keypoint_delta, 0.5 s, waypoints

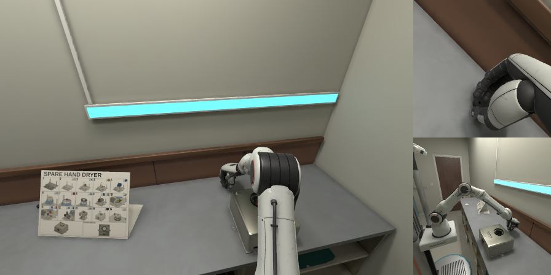R 124 742 783, -2 100 4, -44 -5 90, 16, tips 21 48 176, 34 85 178, 9 86 177, -14 58 82, -31 58 74. Base. Camera 776, 0 47 88, 100 0 0

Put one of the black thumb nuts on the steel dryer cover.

R570439486494500514507501487t501514495i499493498m500493497r499502498l500501499 B500499500
